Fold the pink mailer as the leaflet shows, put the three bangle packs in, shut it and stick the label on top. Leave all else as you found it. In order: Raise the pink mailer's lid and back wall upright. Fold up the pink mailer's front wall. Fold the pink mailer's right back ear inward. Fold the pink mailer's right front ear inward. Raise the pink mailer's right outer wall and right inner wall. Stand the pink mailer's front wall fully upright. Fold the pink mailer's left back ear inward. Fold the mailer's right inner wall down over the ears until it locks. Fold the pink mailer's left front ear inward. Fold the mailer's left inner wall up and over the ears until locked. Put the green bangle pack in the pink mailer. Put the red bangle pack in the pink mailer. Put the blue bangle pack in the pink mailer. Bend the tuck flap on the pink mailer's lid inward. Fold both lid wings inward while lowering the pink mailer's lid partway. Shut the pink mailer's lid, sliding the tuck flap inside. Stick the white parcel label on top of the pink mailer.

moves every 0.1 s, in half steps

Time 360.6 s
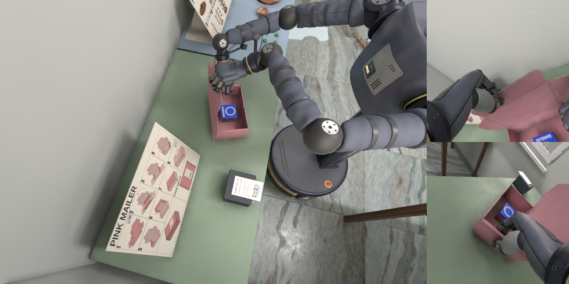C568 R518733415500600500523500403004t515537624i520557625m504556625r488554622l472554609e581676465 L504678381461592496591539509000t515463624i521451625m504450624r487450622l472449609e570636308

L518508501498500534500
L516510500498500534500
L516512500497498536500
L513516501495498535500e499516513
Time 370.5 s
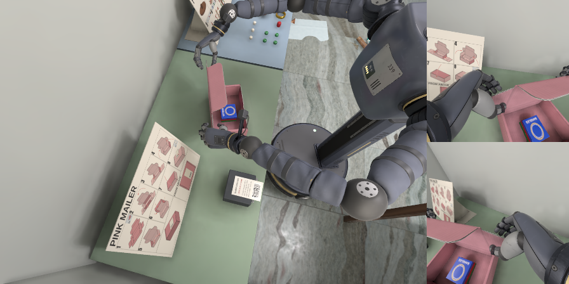C568 R494698420507571430400501490031t515524624i521570625m504570625r488570622l472572609e590668484 L500698347494571570600500509031t515476624i522430625m504430625r487430622l472427609e586636269

Rm500499500r500499500l500499500 Li499501500r500501500l500501500
Rt500505500i500495500m500495500r500495500l500495500 Lt500495500i499505500m500505500r500506500l500505500
Rm500495500r500495500 Li500505500
Ri501495500m500495500r500495500l501495500 Li500505500m500505500r500506500l500505500
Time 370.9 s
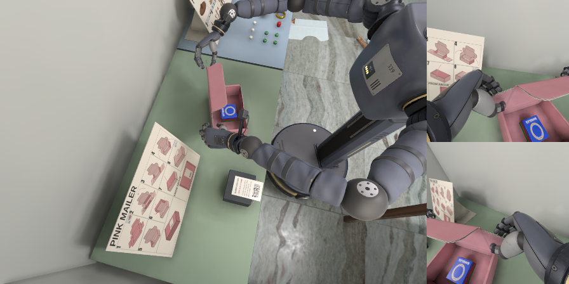C568 R494698420507571430400501490024t515527624i520566625m504566625r488566622l472568609e590668484 L500698347494571570600500509024t515473624i521434626m504433625r487435622l472431609e586636269

Rt500504500i501495500m500495500r500495500l501495500 Lt500497500i500505500m500505500r500506500l500505500
Ri500495500m500495500r500495500l500495500 Lt500497500i500505500m500505500r500506500l500505500
Rt500503500i500495500m500495500r500495500l500495500 Lt500497500i500506500m500505500r500506500l501505500
Rt500504500i500495500m500495500r500495500l500495500 Lt500496500i500506500m500505500r500506500l501505500
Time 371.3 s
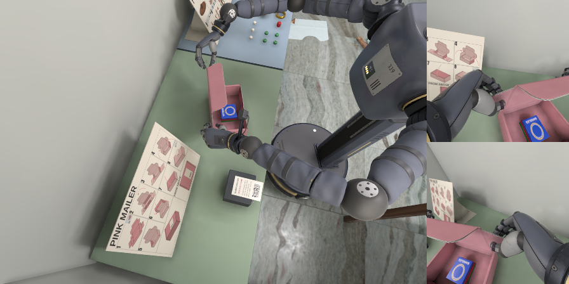C568 R494698420507571430400501490014t515531624i521560625m504560626r488560622l472562609e590668484 L500698347494571570600500509014t515469624i521440626m504439625r487442622l472437609e586636269

Rt500504500i500495500m500494500r500495500l500495500 Lt500496500i500506500m500505500r500506500l500505500
Rt500504500i500495500m500494500r500495500l500495500 Lt500496500i500506500m500505500r500505500l500505500
Rt500504500i500494500m500494500r500495500l500495500 Lt500496500i500506499m500505500l500505500
Rt500504500i500495500r500495500l500496500 Lt500496500i500504499m500505500l500505500
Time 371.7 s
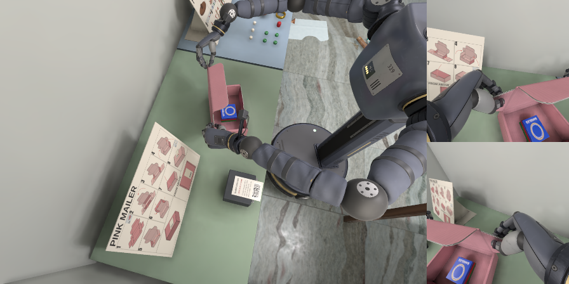C568 R494698420507571430400501491002t515536624i521553626m504552626r487553622l472555609e590668484 L500698347494571570600500509002t515465624i521448626m504446625r487448622l472445609e586636269

Rt500504500m500499499 Lt500498500m500504500
Rt500505499i499497499m500498499r500494500l500495500 Lt501493498i500504499m500501499r500505499l500506500
Rt501512496i499494497m500496498r500498499 Lt502486495i499508497m500502498
Rt502519492i499490495m500494497r501496498 Lt502481492i499511495m500503497r501504498
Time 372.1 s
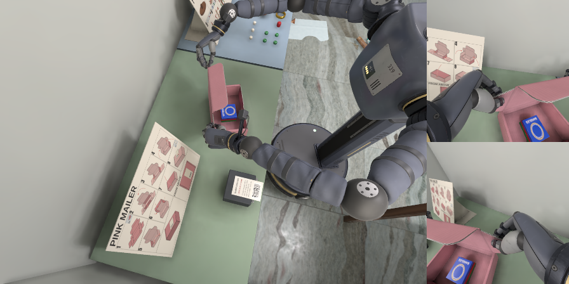C568 R494698420507571430400501490000t515538624i521551625m504551625r487550622l472550609e590668484 L500698347494571570600500509000t515463624i521449625m504449625r487450622l472451609e586636269

Rt502519492r501496498 Lr501504498
Rt502519492i499489496m501493497r501497499 Lt502481493i499512495m501504498
Lm501504499r501503499
hold
Rm500494497
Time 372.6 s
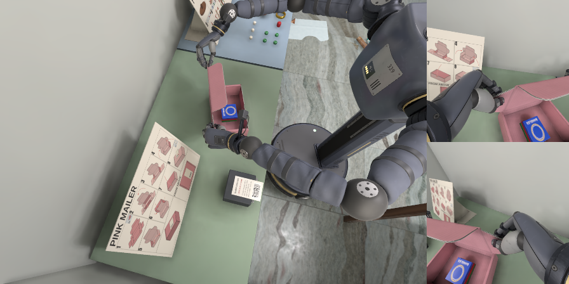C568 R494698420507571430400501490000t515538624i520551626m505551625r488550622l472549609e590669484 L500698347494571570600500509000t516462624i522449625m504449625r487450622l472451609e586636269

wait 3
L499498502
hold
R502500501
L502498501
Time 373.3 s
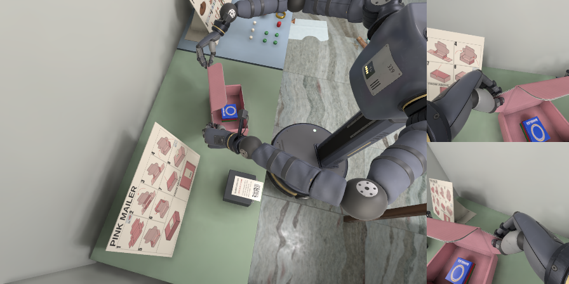C568 R494698421507571430400501490000t515538624i520551626m504551625r488550622l472549609e590669484 L500698347494571570600500509000t516462624i522449625m504449625r488450622l472451609e586636269

hold
R500500500502504501500 L504500500500498500500
R504500500502510501500 L509502501498492499500e504506493
R511500502499514502500 L512502503500486500500e508518486
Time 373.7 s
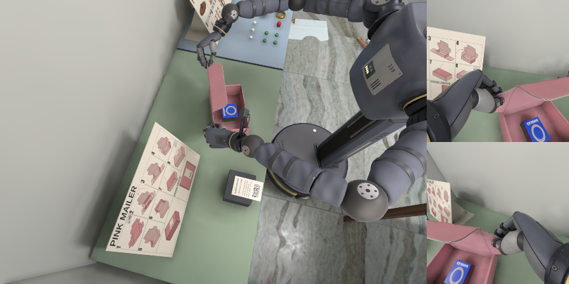C568 R494698421504571430400500494000t515538624i520551625m504551625r488550622l472549609e591668485 L501698347492571570599500511000t516462624i522449625m504449625r488450622l472451609e586636268

R513500501499518502500 L511500505502482501500
R516500500499522502500 L512500503501478503500
R519502500499528502500 L516502500501472503500
R522502499499532502500 L520502502501468503500
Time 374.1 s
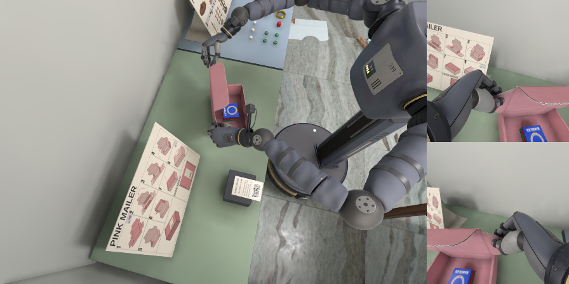C568 R497698421489571430401498514000t515538624i520551625m504551625r488551622l472549609e596666491 L504698348477570567595501531000t516462624i522450625m504449625r487449622l472451609e590647264

R523504497499532502500 L519502504501466503500t501481493i498512495m500502499r501505498
R519504495499532502500 L517502506501466503500
R515504495498534499500 L515502507502466501500
R513504494497536498500t501519492r500495498 L514502508503466499500
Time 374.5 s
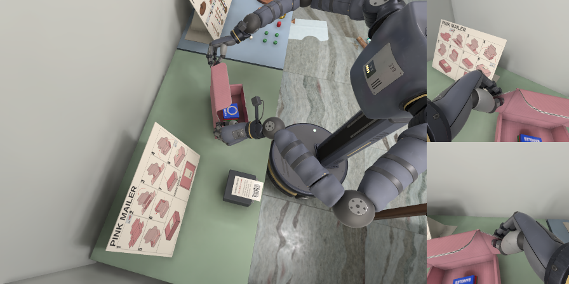C568 R501698421471570435407497538000t515538624i520550625m504551626r488551622l472549609e601669493 L507698348459570559584503554000t515463624i521451625m504449625r487448623l472451609e591655266

R514504492496534500500 L513504510503468499500e484518526
R514504492493532503500e506530487 L514504511505470503500e484518526
R514506492487530506500e510534487 L515506514511470509500e490528524
R515508490483528509500e514540485 L515506514514472511500
